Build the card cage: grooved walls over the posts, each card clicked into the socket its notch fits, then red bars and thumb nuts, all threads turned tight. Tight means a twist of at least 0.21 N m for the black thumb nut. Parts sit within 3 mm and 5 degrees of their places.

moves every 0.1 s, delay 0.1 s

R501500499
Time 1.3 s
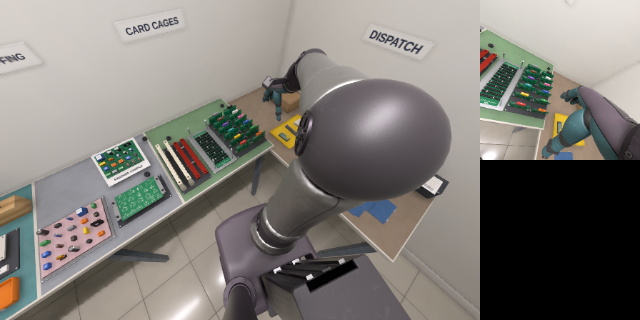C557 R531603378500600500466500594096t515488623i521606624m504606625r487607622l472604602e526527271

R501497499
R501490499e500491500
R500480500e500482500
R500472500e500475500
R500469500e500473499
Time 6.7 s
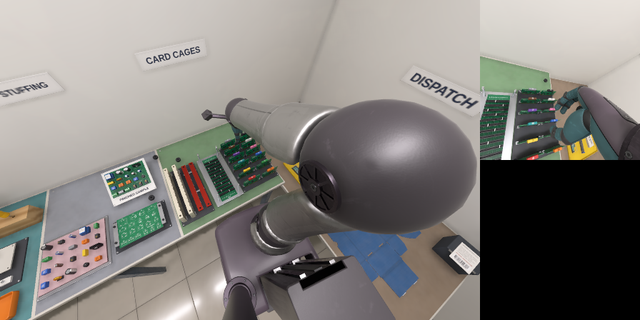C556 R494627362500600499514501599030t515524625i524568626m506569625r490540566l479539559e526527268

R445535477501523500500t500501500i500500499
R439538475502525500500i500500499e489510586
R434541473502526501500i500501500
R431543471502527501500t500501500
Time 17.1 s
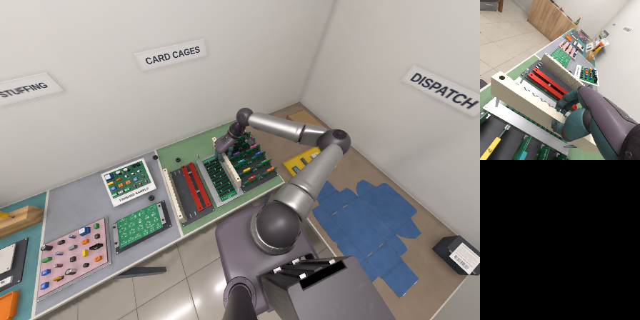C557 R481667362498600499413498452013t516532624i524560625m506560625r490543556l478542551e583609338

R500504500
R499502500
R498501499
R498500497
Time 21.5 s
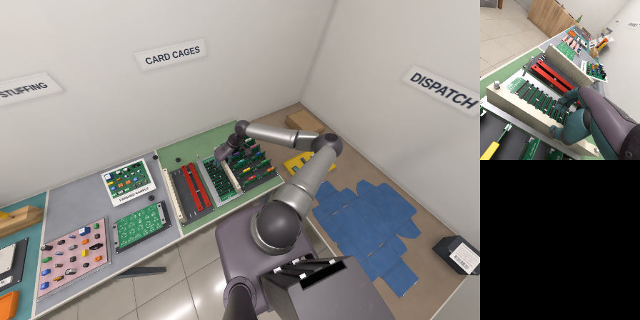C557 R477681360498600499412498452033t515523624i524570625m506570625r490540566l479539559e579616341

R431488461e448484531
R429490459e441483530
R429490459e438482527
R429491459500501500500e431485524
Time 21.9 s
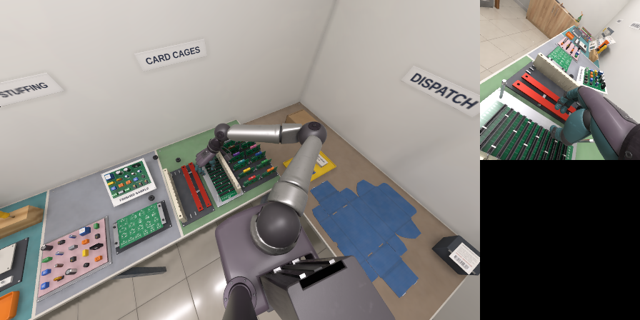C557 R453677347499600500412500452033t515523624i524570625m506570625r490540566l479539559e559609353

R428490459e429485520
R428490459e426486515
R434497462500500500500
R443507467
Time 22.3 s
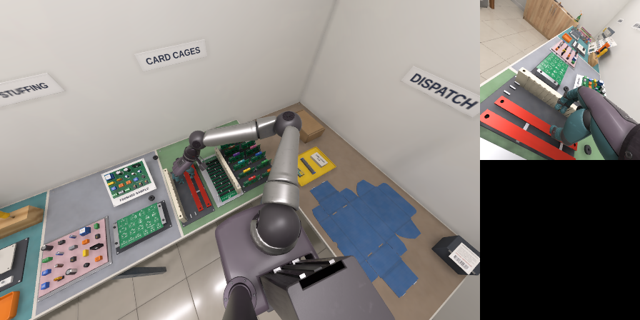C557 R432675335500600500412500452033t515523624i524570625m506570625r490540566l479539559e541605358

R458518475
R475526484
R488524492
R497515497e494512501
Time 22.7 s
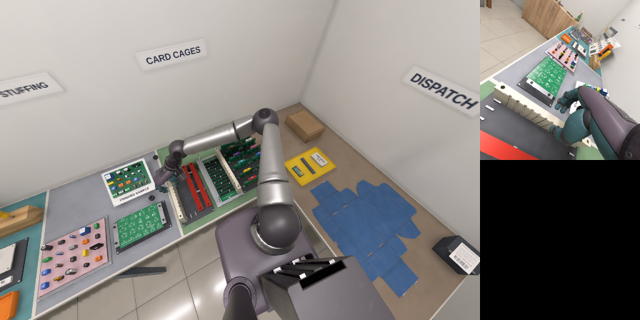C557 R417679326501600500412501452033t515523624i524570625m506570625r490540566l479539559e523604359

R500507499e500508501
hold
hold
hold
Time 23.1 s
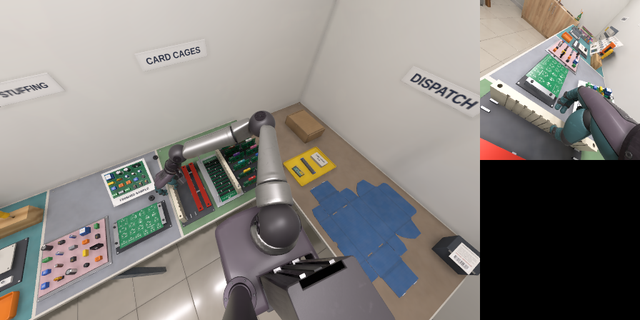C557 R415683326500600500412500452033t515523624i524570625m506570625r490540566l479539559e521607359

hold
hold
hold
R502499500
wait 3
R502506499
R502513499
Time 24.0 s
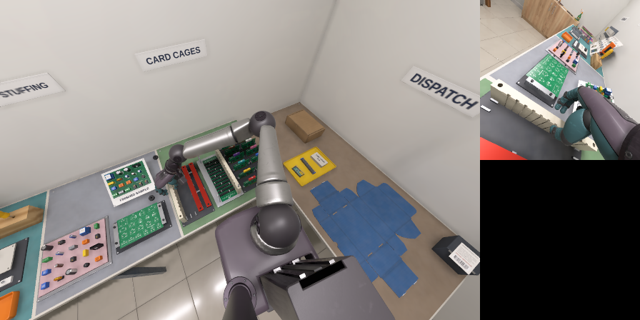C557 R415683326500600500412500452033t515523624i524570625m506570625r490540566l479539559e521607359

R502518499
R502518499
R502513499
hold
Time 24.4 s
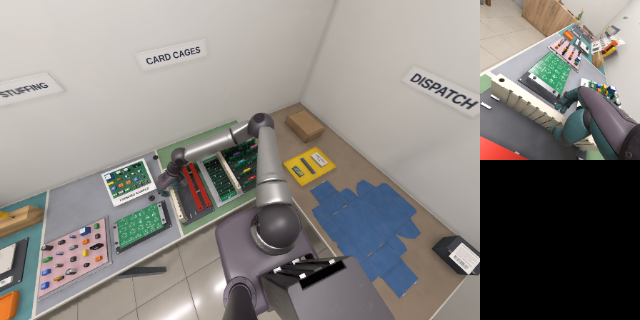C557 R416689326500600500412500452033t515523624i524570625m506570625r490540566l479539559e521609359

R501502499
Rt500505500i500495500m500495500
hold
Rt500505500i500494500m500495500
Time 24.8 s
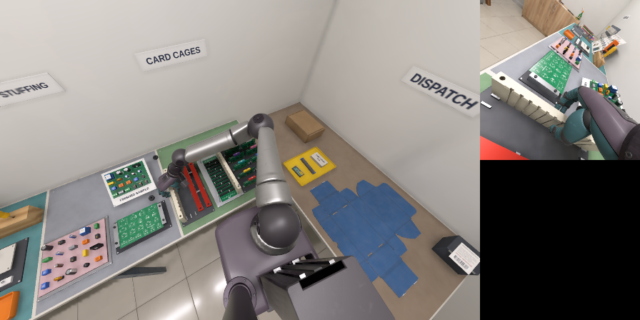C557 R416690326500600500412500452028t515525624i524568626m506568626r490540566l479539559e520610359

Rt500504500i500494500m500494500
Rt500504500i500494500m500495500
Rt500504500i500494500m500494500
Rt499500500i500498500m500499500
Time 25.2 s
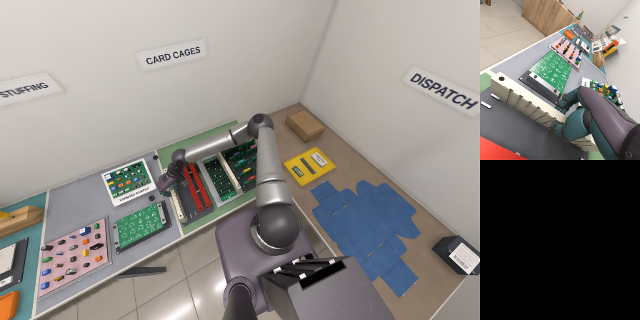C557 R416690326500600500412500452017t515530625i524561626m507562626r490540566l479539559e520610359

Rt500510497i499495498m499495498r500500499l500500499
Rt502521492i498490496m499491495r500500497l501500497
Rt503529488i497486494m499487493
R501497500t503527490r500500497l501501497
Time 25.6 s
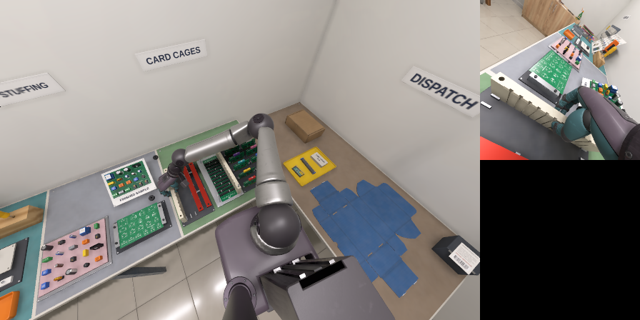C557 R416690326500600500412500452014t515532624i524560626m506560625r490540564l479539558e520610359

R501487499t503526490i497485495m499486494r500500497l501500497
R501474500l500500498e503488499
R501457499t503527489r500500497l500500498e508481499
R502443499e510475498
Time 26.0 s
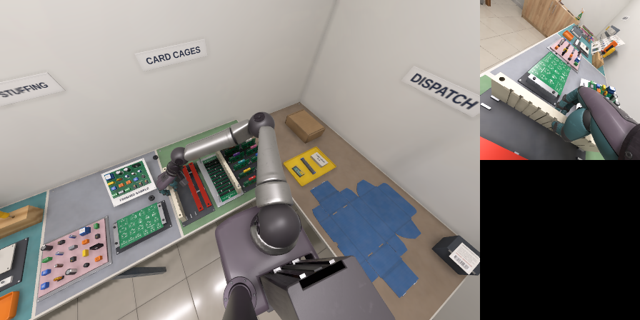C557 R416685326500600500412500452013t515532624i523560626m505560625r490540561l479539555e521608359

R503434500i498485494r500501497l500501498e510469496
R508433503e514469495
R523449511e530480496
R541468520r500501498l500501499e545492496
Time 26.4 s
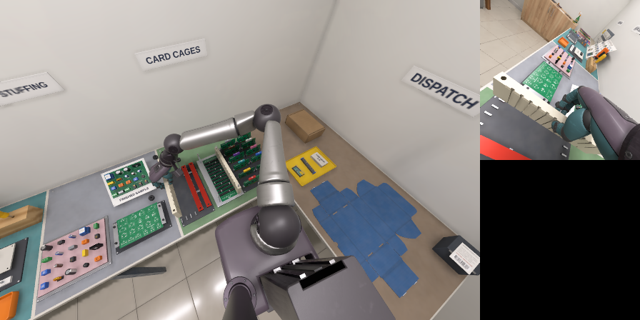C557 R417665326500600500412500452013t515532624i523560626m505560625r490541558l479540552e524599358

R555485529e559503495
R561493532e564508492
R563497533r499501499l500501499e564513489
R562499532
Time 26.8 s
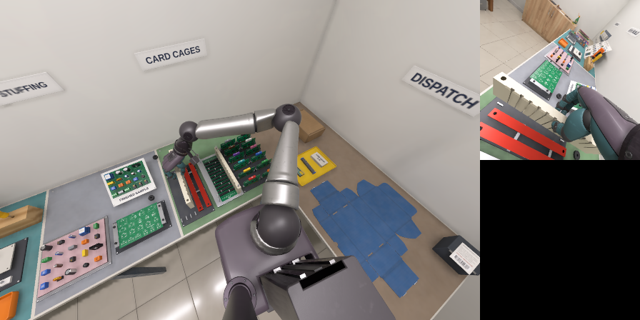C557 R433660335500600500412500452013t515532624i523560626m505560625r490542556l478541552e541597356

R560499531
R555500528
R541504521e535511486
R527509513
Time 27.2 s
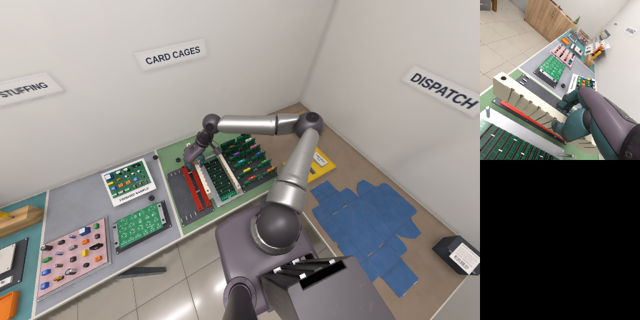C557 R452660346500600500412500452013t515532624i523560626m505560625r489542556l478542551e560601351

R513509506
hold
hold
hold
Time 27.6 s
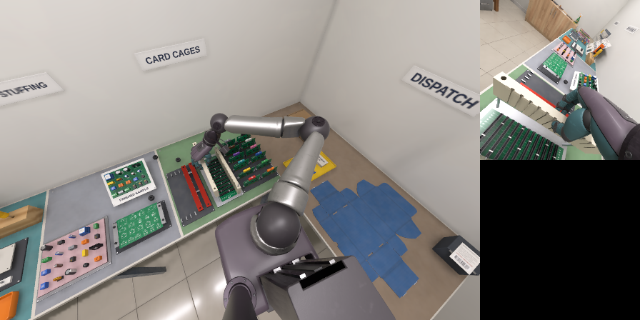C557 R457663348500600500412500452013t515532624i523560626m505560625r489542556l478542551e566604349

hold
Rt502527489r500501500
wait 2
R500498499
hold
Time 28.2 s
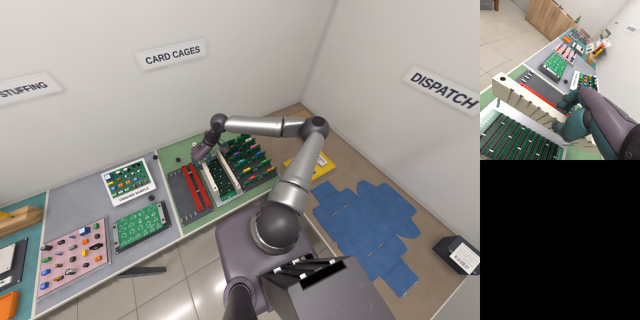C557 R457663348500600500412500452013t514532624i523560626m505560625r490543556l478542551e566604349

hold
R500501498500499500500
R500503498
R500504498499499501500
hold
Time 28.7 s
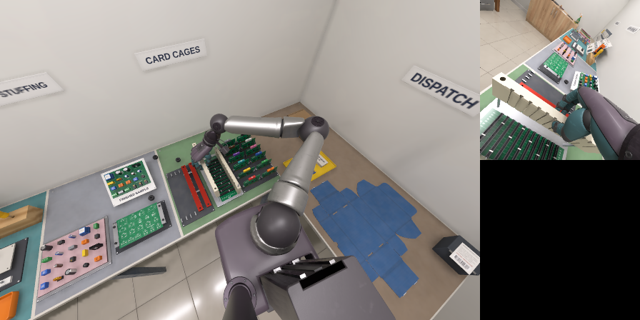C557 R457664348500600500413500451013t514532624i523560626m505560625r490543556l478542551e566604349

R500502499
R500503499
R500504499
R501504499
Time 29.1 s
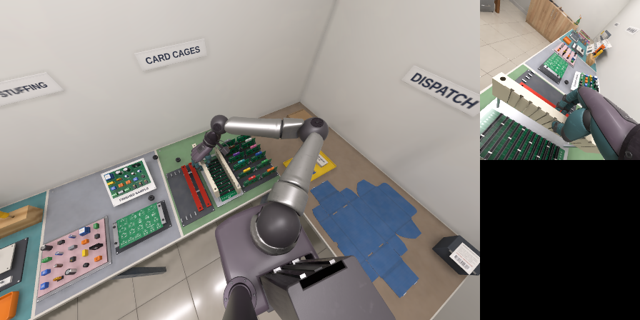C557 R457665348499600499413499451013t514532624i523560626m505560626r490543556l478542551e566606349

R501503499
hold
hold
hold
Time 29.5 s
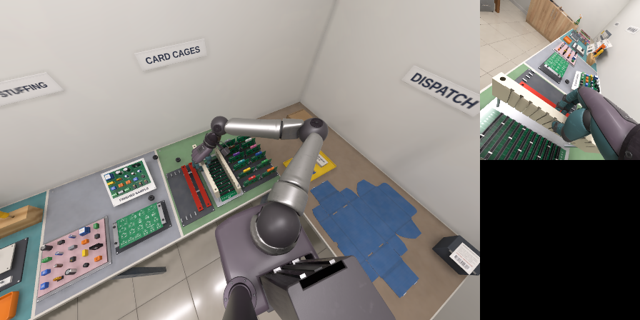C557 R457666348499600499413499451013t514532624i523560626m505560626r490543556l478542551e566607349

hold
R502501499
R503503499t501526489m501487493
R502504500
R500502500
R498501499
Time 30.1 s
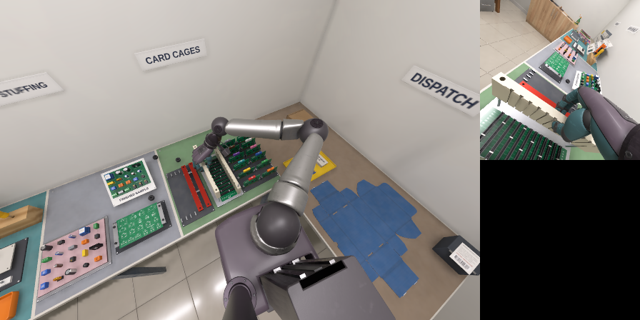C557 R457668348499600499413499451013t514532624i523560626m507560625r490543556l478542551e566607349

R498500498
R500500497
R502500497
R503500499
